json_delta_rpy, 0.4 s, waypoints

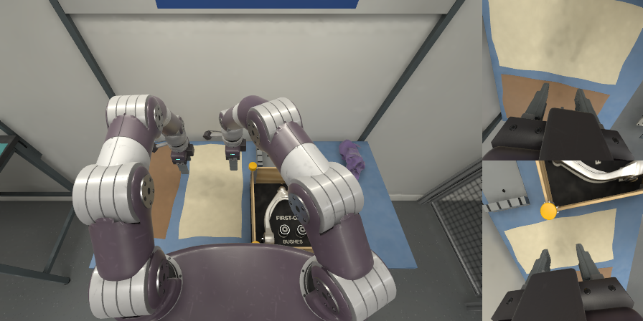R 503 29 221, -2 -1 -100, -100 0 2, 52. L 506 221 188, -1 0 -100, -100 0 1, 52. Base. Head 0 56. Camera 16 2 949, 56 0 -83, 0 -100 0

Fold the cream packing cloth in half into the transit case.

{"right": {"position": {"x": 8.7, "y": 6.5, "z": -156.6}, "rotation": {"roll": 0.4, "pitch": -0.8, "yaw": 0.0}}, "left": {"position": {"x": 3.8, "y": -0.8, "z": -121.0}, "rotation": {"roll": 0.0, "pitch": -0.6, "yaw": 0.0}}, "base": {"forward": -0.1, "left": 0.1, "turn_left": 0.0}}
